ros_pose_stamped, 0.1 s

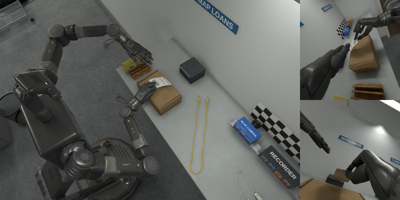R 536 -1 160, 90 23 -38, 41 -10 91, 0, tips 15 37 124, 17 47 124, 7 45 63, -10 43 56, -22 42 51. L 544 185 163, 7 -20 -98, -34 91 -21, 28, tips 56 -104 74, 27 -144 97, 5 -151 106, -18 -144 98, -40 -122 87. Base. Camera 232 -599 1185, 19 45 -87, 82 -56 -10
right_pose: {position: {x: 0.5359, y: -0.0011, z: 0.1601}, orientation: {x: 0.573, y: 0.600, z: 0.472, w: 0.297}}
right_gripper: {position: 0.0000}
right_thumb: {thumb_x: 0.0149, thumb_y: 0.0369, thumb_z: 0.1236}
right_index: {index_x: 0.0173, index_y: 0.0470, index_z: 0.1241}
right_middle: {middle_x: 0.0067, middle_y: 0.0448, middle_z: 0.0627}
right_ring: {ring_x: -0.0099, ring_y: 0.0428, ring_z: 0.0555}
right_little: {little_x: -0.0218, little_y: 0.0416, little_z: 0.0506}
left_pose: {position: {x: 0.5444, y: 0.1848, z: 0.1634}, orientation: {x: -0.178, y: 0.978, z: -0.105, w: 0.019}}
left_gripper: {position: 0.0284}
left_thumb: {thumb_x: 0.0557, thumb_y: -0.1038, thumb_z: 0.0741}
left_index: {index_x: 0.0267, index_y: -0.1437, index_z: 0.0970}
left_middle: {middle_x: 0.0046, middle_y: -0.1506, middle_z: 0.1056}
left_ring: {ring_x: -0.0176, ring_y: -0.1444, ring_z: 0.0975}
left_little: {little_x: -0.0399, little_y: -0.1216, little_z: 0.0870}
base: {forward: 0.0000, left: 0.0000, turn_left: 0.000}

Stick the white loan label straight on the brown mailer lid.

right_pose: {position: {x: 0.5305, y: -0.0009, z: 0.1402}, orientation: {x: 0.592, y: 0.578, z: 0.487, w: 0.279}}
right_thumb: {thumb_x: 0.0168, thumb_y: 0.0481, thumb_z: 0.1199}
right_index: {index_x: 0.0182, index_y: 0.0413, index_z: 0.1214}
right_middle: {middle_x: 0.0067, middle_y: 0.0443, middle_z: 0.0633}
right_ring: {ring_x: -0.0101, ring_y: 0.0426, ring_z: 0.0556}
right_little: {little_x: -0.0213, little_y: 0.0412, little_z: 0.0515}
left_pose: {position: {x: 0.5441, y: 0.1767, z: 0.1418}, orientation: {x: -0.178, y: 0.978, z: -0.104, w: 0.020}}
left_gripper: {position: 0.0269}
left_thumb: {thumb_x: 0.0557, thumb_y: -0.1036, thumb_z: 0.0746}
left_index: {index_x: 0.0268, index_y: -0.1438, index_z: 0.0959}
left_middle: {middle_x: 0.0046, middle_y: -0.1498, middle_z: 0.1055}
left_ring: {ring_x: -0.0176, ring_y: -0.1444, ring_z: 0.0976}
left_little: {little_x: -0.0403, little_y: -0.1233, little_z: 0.0847}
base: {forward: 0.0001, left: 0.0001, turn_left: 0.000}
